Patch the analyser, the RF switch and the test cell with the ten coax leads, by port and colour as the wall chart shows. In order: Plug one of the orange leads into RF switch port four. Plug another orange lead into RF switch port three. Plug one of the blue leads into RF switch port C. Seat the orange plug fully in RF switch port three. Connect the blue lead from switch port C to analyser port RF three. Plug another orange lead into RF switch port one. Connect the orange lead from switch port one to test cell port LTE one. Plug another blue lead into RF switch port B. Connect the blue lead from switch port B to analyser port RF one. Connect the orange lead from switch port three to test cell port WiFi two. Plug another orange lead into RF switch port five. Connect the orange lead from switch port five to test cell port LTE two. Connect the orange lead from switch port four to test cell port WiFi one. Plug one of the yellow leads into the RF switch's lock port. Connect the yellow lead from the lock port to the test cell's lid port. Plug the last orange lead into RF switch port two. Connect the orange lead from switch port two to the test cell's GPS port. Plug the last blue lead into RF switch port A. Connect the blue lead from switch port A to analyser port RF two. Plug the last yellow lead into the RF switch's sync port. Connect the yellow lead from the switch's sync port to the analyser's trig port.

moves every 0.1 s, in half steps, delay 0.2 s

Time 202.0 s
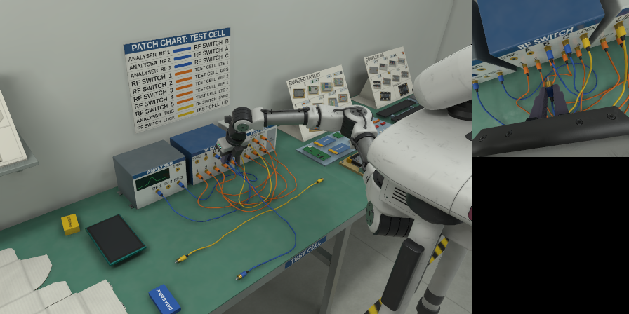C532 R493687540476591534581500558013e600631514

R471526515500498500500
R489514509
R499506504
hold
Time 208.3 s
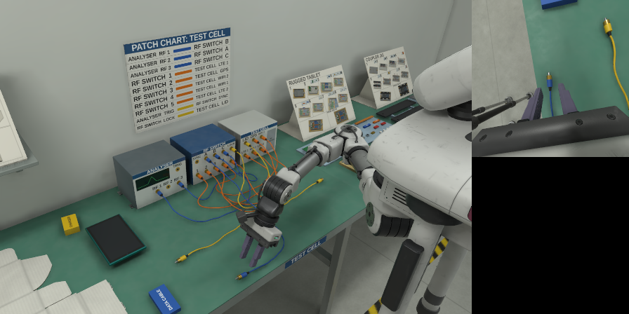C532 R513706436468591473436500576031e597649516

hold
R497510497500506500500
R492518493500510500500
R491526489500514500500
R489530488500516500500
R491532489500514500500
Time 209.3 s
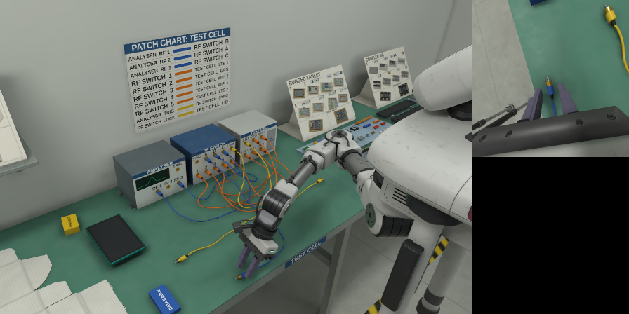C532 R511715433465591478446500584031e590654515

R498504499
R500500500
R500500500500500500469
hold
hold
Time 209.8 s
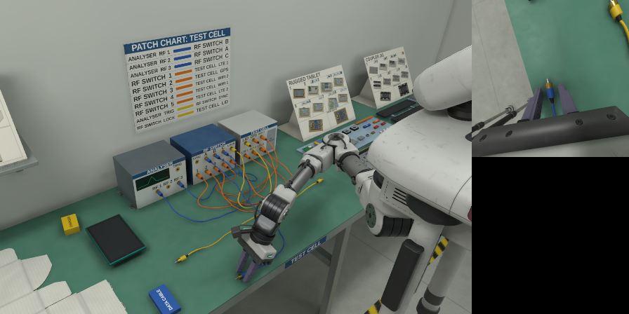C532 R510718433464591478447500585031e589656515

hold
hold
hold
hold
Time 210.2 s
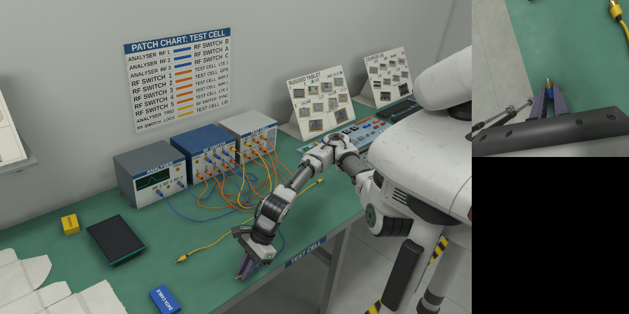C532 R510718433464591478447500585013e589656515

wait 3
R502480504e507480504
R502460510500502500500e513470503
R491444532500510500500
R474438551500520500500
R462448565500528500500e520468501
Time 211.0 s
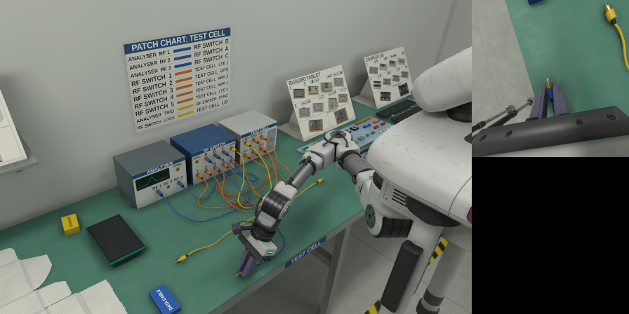C532 R510714434464591478447500585013e590653515

R454458568500534500500e510468501
R448466572500538500500
R447472573500540500500
R447480573500540500500
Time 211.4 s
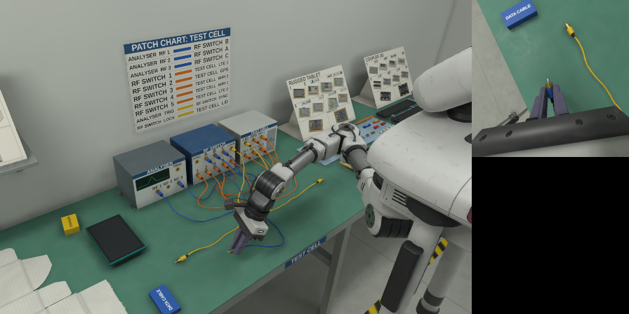C532 R503703446461591485464500593013e594646515

R445482575502540501500e481484497
R445486575502538501500e476482495
R445490575500538500500e473488495
R443492575500540500500e470492495
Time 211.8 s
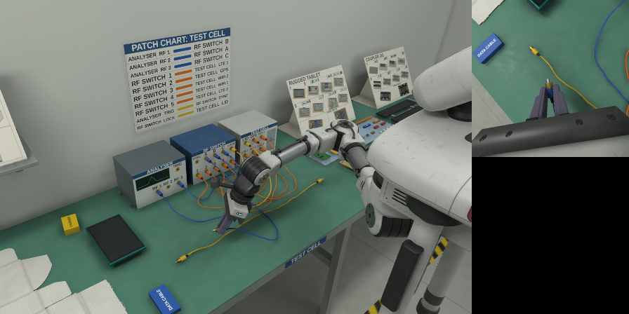C532 R492697461458591497492500600013e591643515

R443494575502540501500e464490492
R444496573502538501500e464494492
R445498575502538501500e463494491
R445502575500540500500e457496489
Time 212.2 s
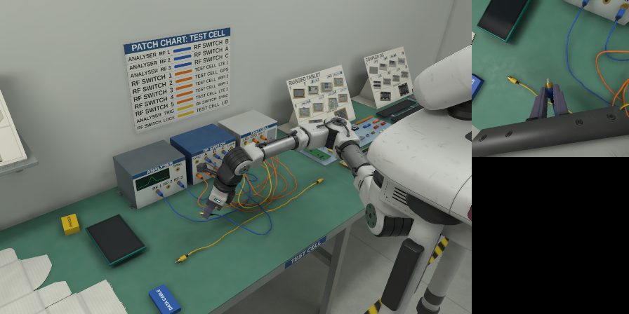C532 R480696477459591508521500598013e585641514

R444506573500540500500e451500486
R442510572500538500500e445506484
R444514570502538501500e446508482
R445520572502538501500e443514480
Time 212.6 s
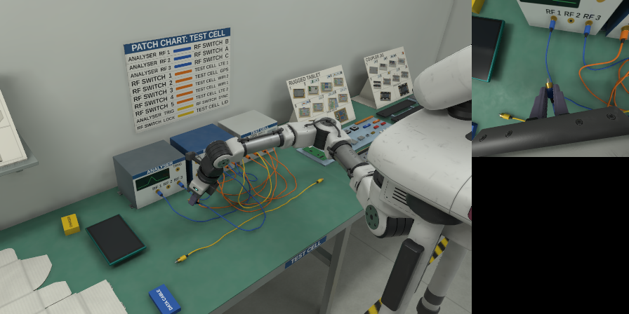C532 R468696493463591520548500588013e575640511

R447526570503538500500e437514474
R452534564501532498500e443518474
R455540554500522500500e452524476
R469538539502512501500
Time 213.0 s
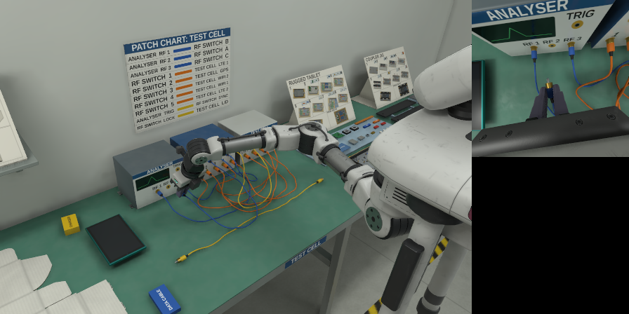C532 R456700508470591530570500571013e563643507

R482528524502506501500
R492516509
hold
hold
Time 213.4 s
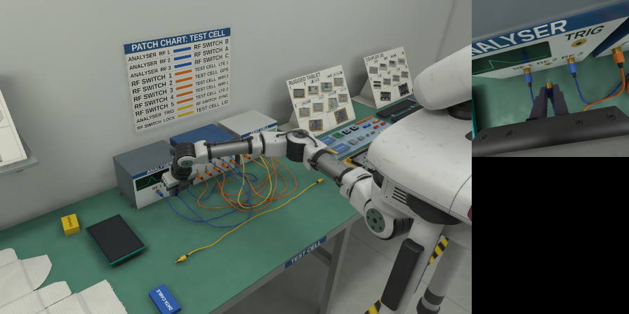C532 R449707516474591533578500563013e555647503

R500500500
hold
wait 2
R498498511
R493498523
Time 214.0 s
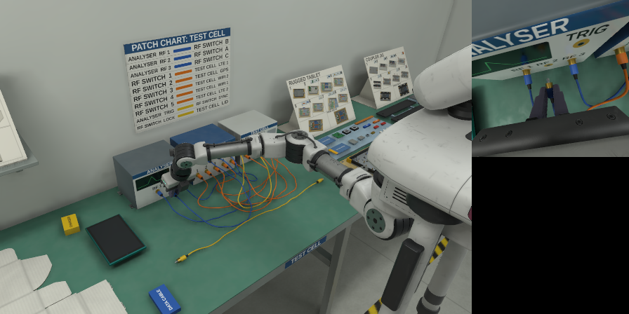C532 R449708517474591533578500563013e555648503

R489498528
R487500524
R486500519
R486500517
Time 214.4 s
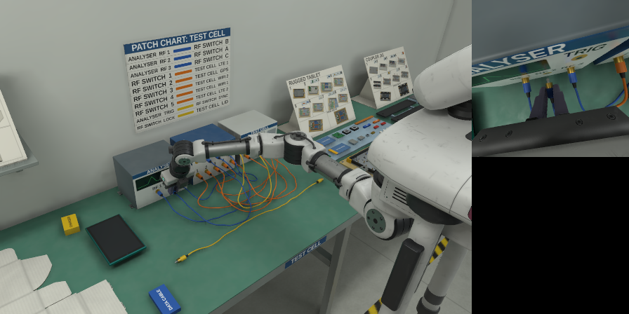C532 R447707521474591533578500563013e554649502

R484498518
R484498518
R487498515
R492498509
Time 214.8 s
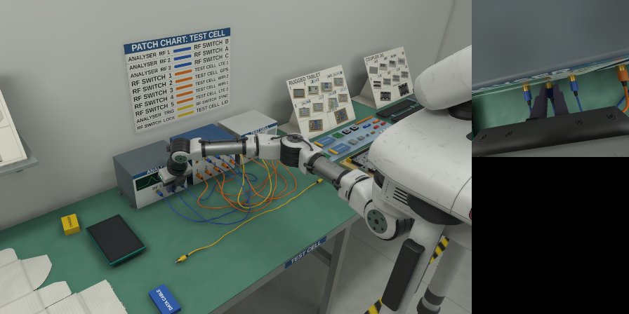C532 R445707524475591532578500562013e551650500

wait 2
R495498503
R498498499
hold
R498498499
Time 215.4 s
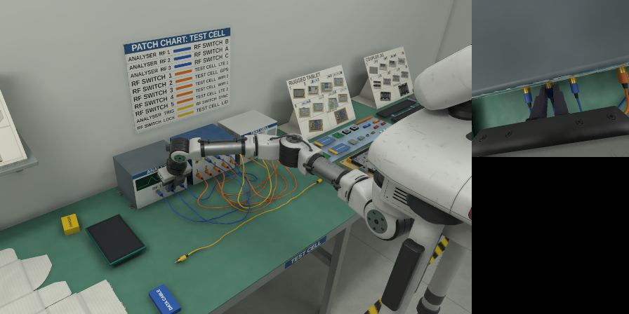C532 R445707524475591532578500562013e550650500

hold
hold
R498498499502500501515
hold
hold
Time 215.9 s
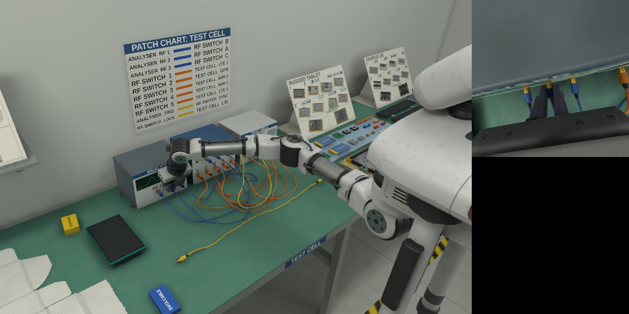C532 R445707524474591533578500562013e551650500

hold
hold
hold
hold
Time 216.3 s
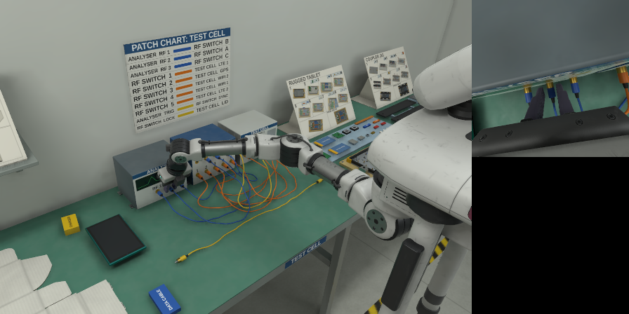C532 R445707524474590533578500562028e551650500

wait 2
R507484492e507482504
R517466486498500499503
R543452484500504500500
R567450487500512500500
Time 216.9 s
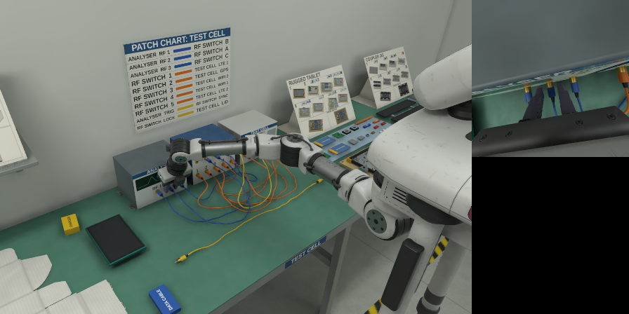C532 R445706523474590533578500562028e551649501

R588454497500522500500
R600464507498530499500e574464530
R606474516498536499500e577468527
R609482518498538499500e575474523
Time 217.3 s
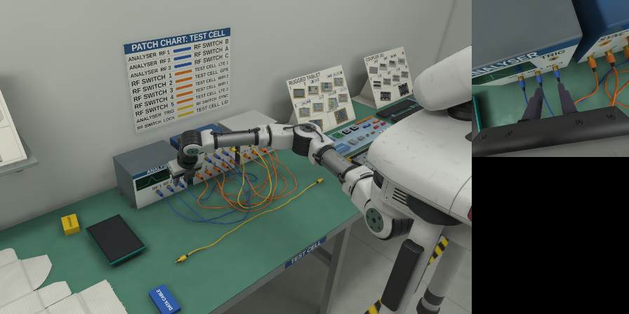C532 R458696521476590536583500556031e562642506

R610488520500538500500e575482520
R609490521500538500500e573484516
R609492524498540499500e576488513
R609496524498540499500e574488509
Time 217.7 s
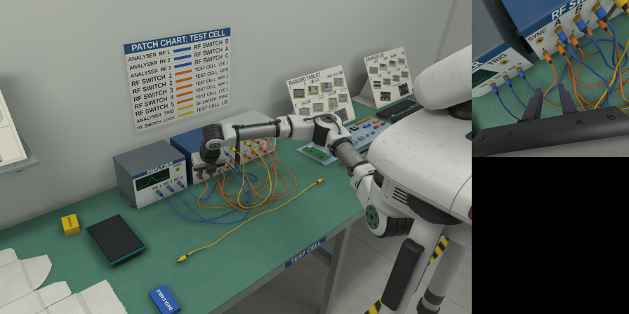C532 R480692524486590540595500533031e579636512

R608500525498538499500e574490506
R608500525498538499500e574492504
R610502527500540500500e577494501
R610504527500538500500e575492496
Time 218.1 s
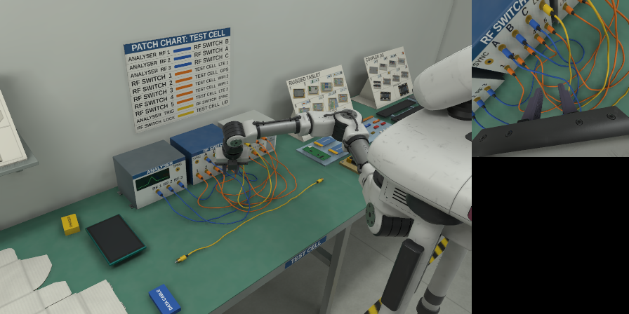C532 R503691529497591542600500506031e595634514

R607506527498538499500
R607506527498538499500
R607510527498538499500
R607512527501538498500e571500485
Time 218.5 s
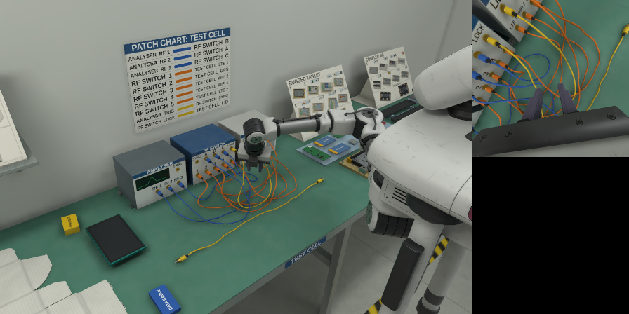C532 R526692535509591541598501478031e611633513

R604512527501538498500e568498483
R604514527500538500500e565500480
R604518527498538499500e567506479
R607520527498538499500e562510477
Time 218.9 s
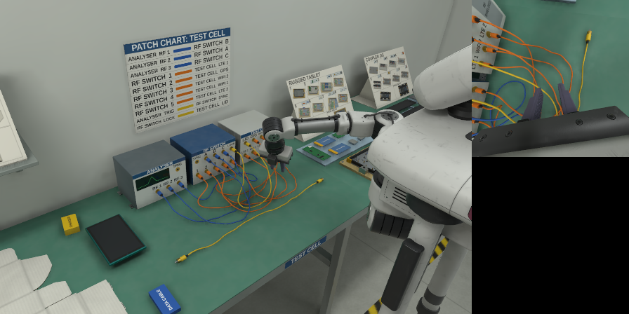C532 R548694541520590538588500452031e627633511

R604524527500536500500e562510475
R600528526500534500500e556512475
R587532523500524500500e551512475
R572532518501516498500
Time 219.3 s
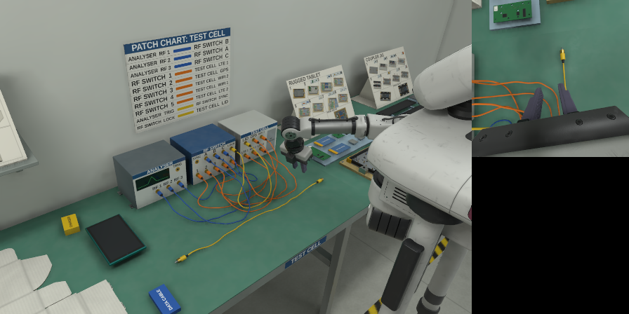C532 R570698547529591530571500430031e640635506

R550528512
R530522508500502500500
R513514503
hold
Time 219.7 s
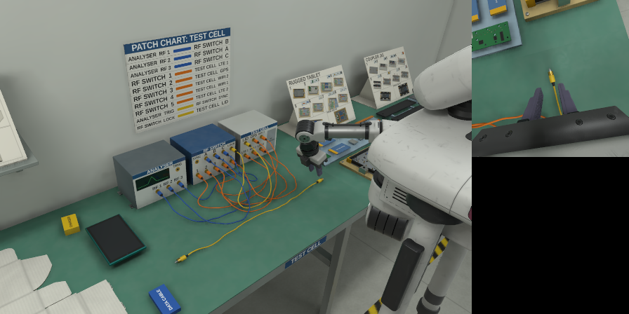C532 R586704551533590526561500421031e649638501

hold
hold
hold
R506514505
R511532509500498500500
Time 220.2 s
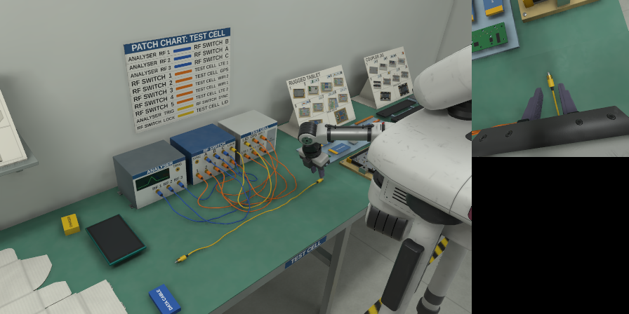C532 R587706551533591526562500421031e651639501

R514542512500496500500
R511542509500496500500
R508536507
R506528505e499508502
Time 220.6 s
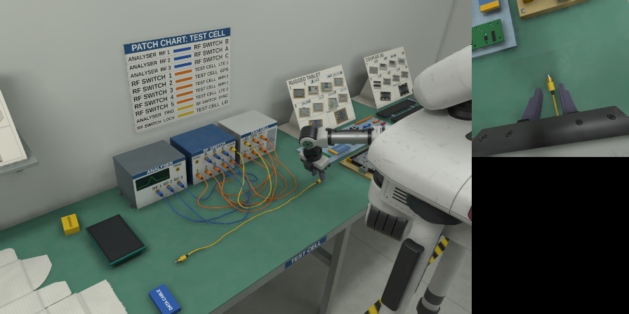C532 R589712553533591526563500422031e651642500

R503514503
hold
hold
R500504500500500500469
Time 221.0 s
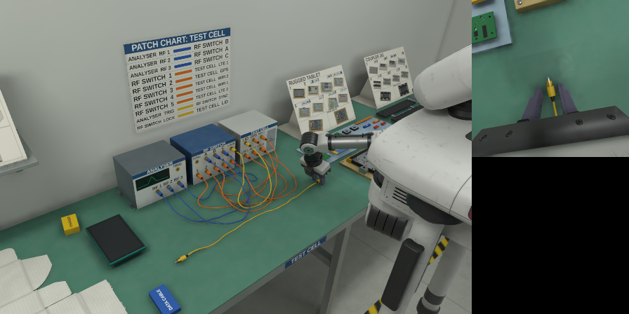C532 R590717554533591527563500423031e652644501

hold
hold
hold
hold
hold
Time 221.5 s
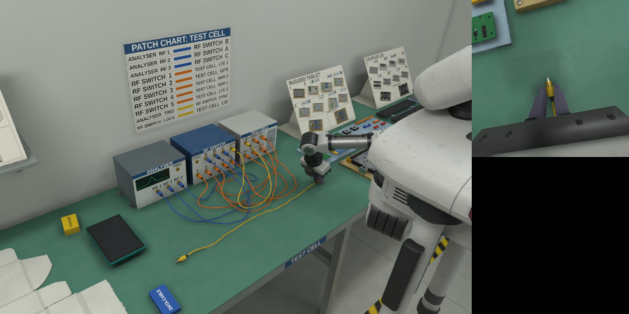C532 R591717554533591527563500423013e652644501

hold
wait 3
R494484500
R487462497500498500500
R465442488500490500500
